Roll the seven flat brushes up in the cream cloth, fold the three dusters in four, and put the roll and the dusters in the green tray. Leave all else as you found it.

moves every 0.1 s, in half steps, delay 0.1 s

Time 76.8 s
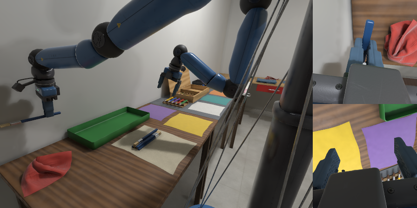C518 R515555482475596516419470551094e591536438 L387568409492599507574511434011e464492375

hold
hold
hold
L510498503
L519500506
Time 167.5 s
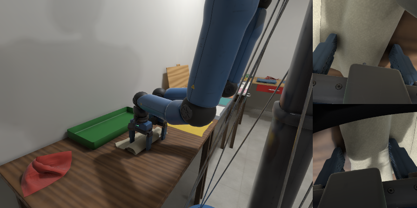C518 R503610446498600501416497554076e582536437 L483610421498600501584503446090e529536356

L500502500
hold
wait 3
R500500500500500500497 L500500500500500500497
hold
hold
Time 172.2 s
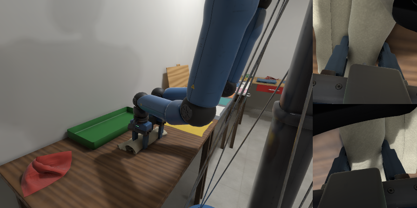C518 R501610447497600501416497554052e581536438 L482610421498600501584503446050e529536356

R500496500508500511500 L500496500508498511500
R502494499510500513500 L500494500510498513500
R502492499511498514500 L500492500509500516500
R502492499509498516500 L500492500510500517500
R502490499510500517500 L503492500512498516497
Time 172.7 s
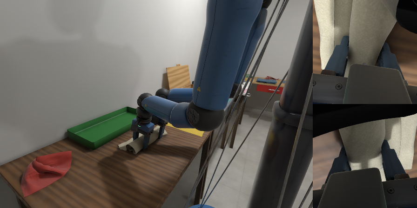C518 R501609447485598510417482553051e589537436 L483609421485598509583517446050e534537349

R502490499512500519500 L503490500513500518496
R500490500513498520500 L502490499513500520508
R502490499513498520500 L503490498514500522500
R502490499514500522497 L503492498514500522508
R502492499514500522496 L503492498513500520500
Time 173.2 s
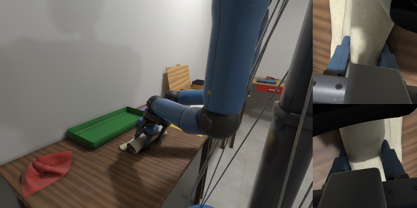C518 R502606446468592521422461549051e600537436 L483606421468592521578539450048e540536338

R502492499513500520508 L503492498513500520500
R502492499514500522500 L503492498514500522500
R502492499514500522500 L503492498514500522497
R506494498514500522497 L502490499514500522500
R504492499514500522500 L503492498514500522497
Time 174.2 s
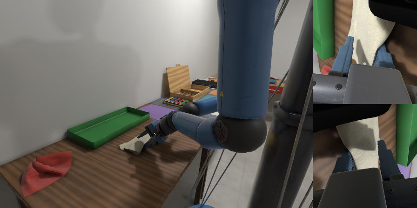C518 R503603446438568540443426536040e612535440 L485602420438568540557573463035e543534325

R500500500500500500497 L500500500500500500497
R500500500
R499500498500500500497 L500500500500500500497
hold
R500500500500500500497 L500500500500500500497
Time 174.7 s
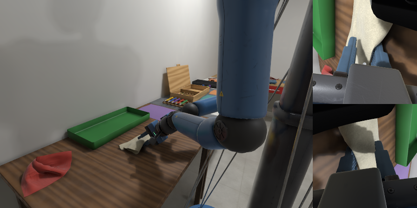C518 R503603446438568540443426536034e612535440 L485602420438568540557574463029e543534325

hold
R500500500500500500497 L500500500500500500497
hold
R500500500500500500497 L500498500500500500497
hold
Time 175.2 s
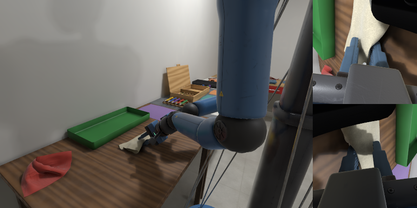C518 R503603446438568540443426536025e612535440 L485602420438568540557574463020e543534325

R500500500500500500497 L500500500500500500497
hold
R500498500500500500497 L500500500500500500497
hold
R500500500500500500497 L500500500500500500497
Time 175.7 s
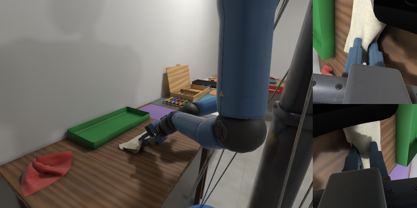C518 R503602446438568540443426536019e612535440 L485602420438568540557574463014e543534325

hold
R500500500500500500497 L500498500500500500497
hold
R500500500500500500497
hold
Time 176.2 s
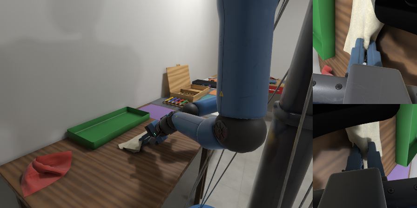C518 R503603446438568540443427536011e612535440 L485602420438568540557573463008e543534325

L500500500
hold
hold
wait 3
R502498499500500500508 L500500500500500500508
R502498499500500500515 L500500500500500500516
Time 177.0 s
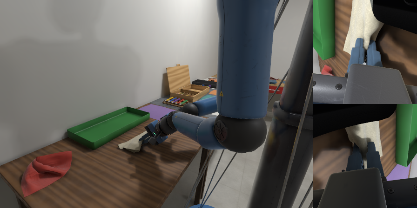C518 R503603446438568540443426536011e612535440 L485602420438568540557573463008e543534325

hold
R500500500499500498516 L500498500500500500517
R503496498 L503496498499500498500
R505492496499500498500 L508494494498500497508
R511490494498500497500 L511490492
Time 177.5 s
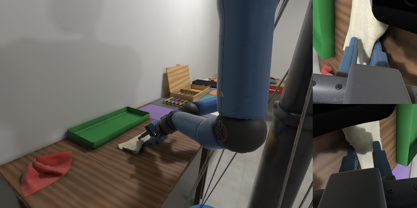C518 R503602445439569540442427537027e612535440 L485602420439569539558573463027e543534325

R516486491 L514486489499500498500
R517482490499500498500 L516482491498500497500
R517482492498500497503 L516482491498500497503
R512482493498500497500 L511482492498500497500
R506484495496500495505 L508484494498500497500
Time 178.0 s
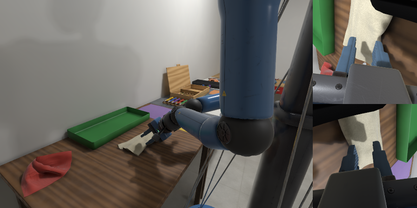C518 R507597443441571538440430538027e616534442 L489597417441571538560570461030e543533320

R503486500494500489500 L502488499496500491500
R500488503492500486500 L496490501491500484504
R495490506488500481500 L490488503488498481500
R491490512486500478504 L486490505486498478500
R487488512486500478500 L482490506485500476500
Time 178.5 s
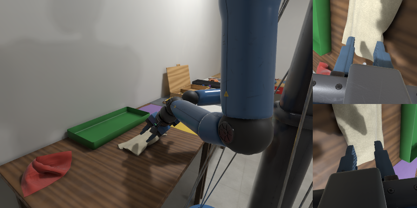C518 R507594444450581532432441544036e615534440 L488594417450580532568559457034e544533323

R485490514485500476500 L480490507485500476504
R484492515485500476500 L479492508485500476500
R484492515486500475504 L476492508485500476500
R484494515486500475500 L478494507485500476500
R484498515485500476500 L479498508484500475500
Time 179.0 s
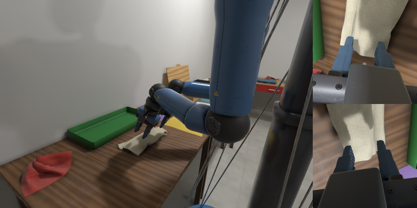C518 R503592448470593519421464550040e602536436 L483592419470593520579536450038e541536337

R485502516485500476500 L477504510484500475500
R482506516485500476500 L476508511485500476503
R480512517484500475500 L474510512485500476500
R479514518485502474500 L471512512484500475500
R480514517486502475500 L471514512485500476500
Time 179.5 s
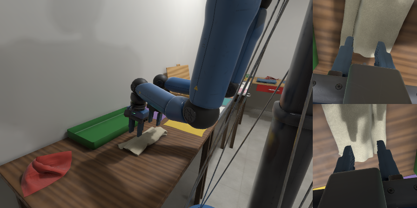C518 R498594453495600503416494554040e579535439 L475594422495600503584506446038e527536357

R484512515486500478500 L476514511486500478503
R488508511487500480500 L483510508486500481500
R493504508490500483500 L491504504489500486500
R497502502 L496500501494500492500
R500500500499500498500
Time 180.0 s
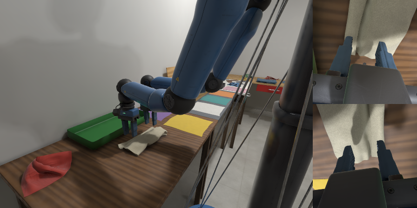C518 R495597456512599493417514553040e566532442 L471597424511599493583487446041e517532368

hold
hold
R498504501500500500494 L498504501500500500493
R497510502500500500489 L495510504500500500488
R494514505 L494516505
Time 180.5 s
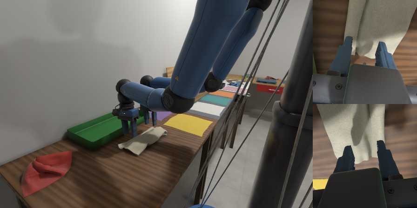C518 R495597455512599492417514553040e565532443 L470597424511599492583486446041e516531369

R494518505500500500483 L492520506502500499486
R494522505 L492522506
R494524505500500500495 L492522506500500500495
R494524505 L494522505
R495520504 L495520504
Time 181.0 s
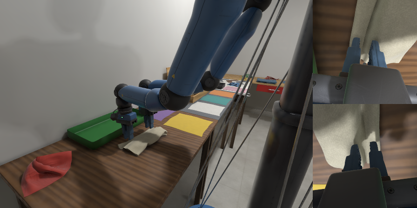C518 R493603457512599492417514553018e563531444 L468603426512599493583486446018e514530371

R498518501 L498518501
R500518500 L498516501
R502516499 L500516500
R499514498 L500514500
R499512498 L502512499
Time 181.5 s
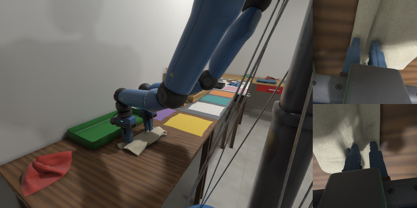C518 R492608457512599492417514553018e561530444 L468608426512599493583486446018e512529373

R502510499 L502510499
hold
R500510500500500500503 L502510499500500500503
hold
R498510501501500502506 L500510500502500499506
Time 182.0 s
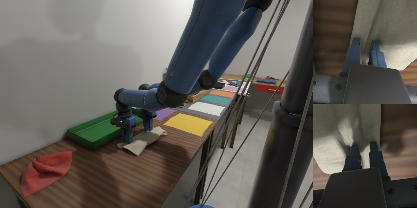C518 R492609457512599492417514553019e560529444 L467608426511599492583486446018e512529373

R497508502 L498510501
R495508504502500499505 L496510501500498500505
R494508505 L496508501
R494506505500500500503 L494508502500500500503
R489506506501500502500 L492506503
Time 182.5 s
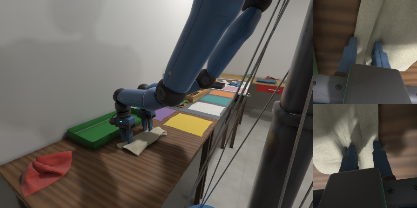C518 R490609458512599492417515553031e558528445 L466609427512599492584486447030e511528374

R488506507501500502503 L492506503503500500503
R490504507 L491506504
R492502506501500502503 L492504503500500500503
R489498506 L494502502
R492498506500500500503 L494500505501500502504
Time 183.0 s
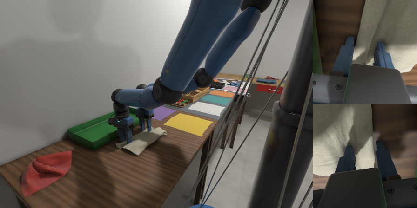C518 R487610460511599493416513553037e555527446 L464609428512599492583486447037e508527376

R495498504 L495500504
R497500502
R498500501502500503500 L498500501502500503500
R500500500506500508500 L498500501506500508500
R502502499508500511500 L500502500506500511500
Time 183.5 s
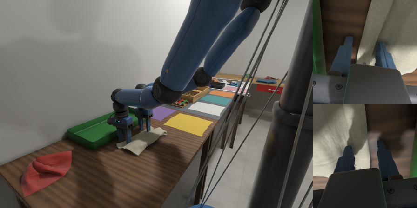C518 R486609461510599494416512553040e554527446 L463610429510599494584489447040e508527376

R500502500507500512500 L500500500507500512500
R500502500506500511500 L500500500508500511500
R498500501507500510500 L500500500507500510500
hold
hold
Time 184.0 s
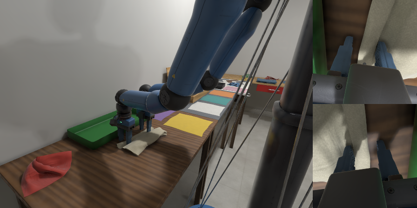C518 R486610461500600500416500554040e561530444 L463610429500600500584500446040e514530371

hold
R500502500 L500502500
R500504500 L500504500
R500504497498502501500 L500504500
R500504497 L500506500498502501500
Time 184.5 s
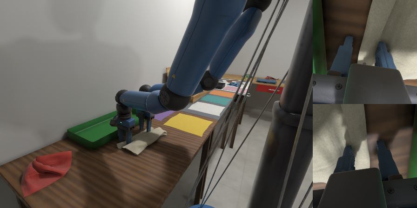C518 R486610461500600500416500554040e561530444 L463610429500600500584500446040e514530371

hold
R500506500 L500506500500500500500
R498506501
R497506502 L498506501
R492504506 L494506502
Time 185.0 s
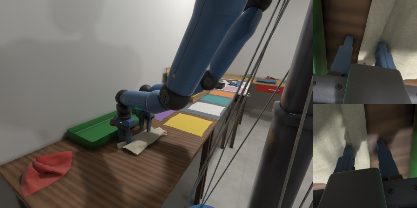C518 R486610461500600500416500554040e561530444 L463610429500600500584500446040e513530372

R489504508 L491506504
R486506508 L489506506
R484504509 L489504506
R487504510 L489504506
R487504510 L491506504
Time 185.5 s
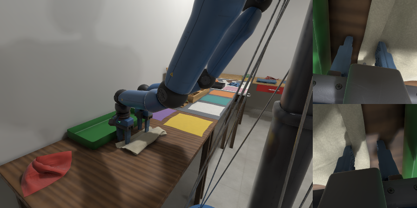C518 R483610463500600500416500554040e558528445 L461610430500600500584500446040e512529373

R490504507 L494506505
R494504505 L495504504
R497500502 L497500502
R497496502 L497496500
R498492501 L499494498
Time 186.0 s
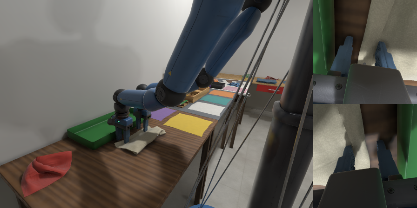C518 R482610464500600500416500554040e556527446 L460610431500600500584500446040e511528374

R502490499 L503492498
R510492493 L509492496
R516496491 L514496492
R517500490 L516500491
R514500489 L514500492
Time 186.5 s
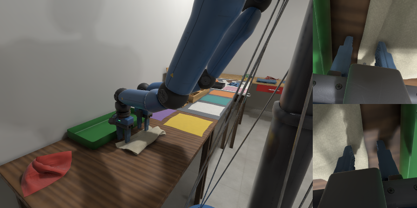C518 R484608462499600500416500554040e559529445 L462609430500600500584500446040e513530372

R510504493 L508502494
R503504498 L503506498
R502506499 L500506500
L500504500
R500502500
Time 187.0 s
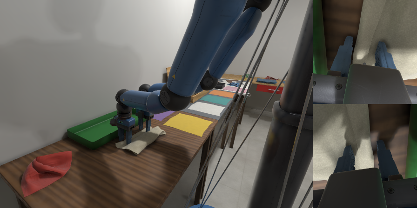C518 R485610461500600500416500554040e561530444 L463610429500600500584500446040e514530371

hold
R500500500
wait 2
R502496499 L502498499
R503494498 L502496499
R506496495 L505496496
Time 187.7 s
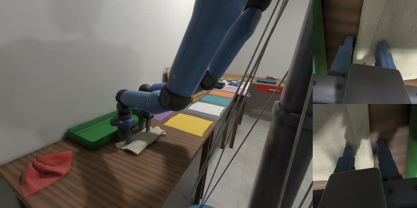C518 R485609461500600500416500554040e561530444 L463609429500600500584500446040e514530370

R509500496 L506498495
R511502494 L506500498
R506500495 L504502499
R503500498 L503502498
hold
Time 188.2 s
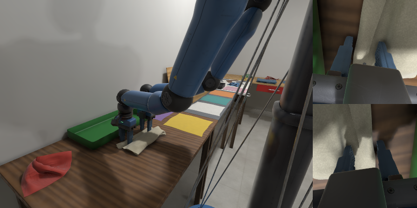C518 R487609460499600500416500554040e563531443 L464609428500600500584500446040e515531370

hold
hold
R500502500 L500502500
R500510500 L500508500
R500512500 L500510500
R500510500 L500508500
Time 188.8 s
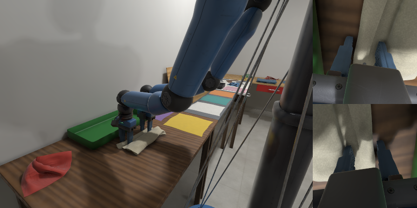C518 R487610460500600500416500554040e563530443 L464610428500600500584500446040e515531370

R500512500
R500510500 L500506500
R500508500500500500495 L500506500500500500494
hold
hold
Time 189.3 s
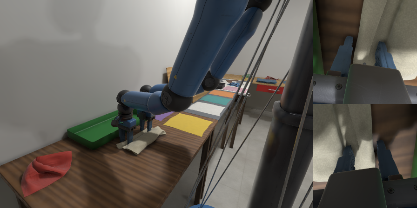C518 R487610460500600500416501554040e562530443 L464610428500600500584500446040e515531370

L502504499
R500506500 L500504500
R500506500500500500497
hold
R498508501
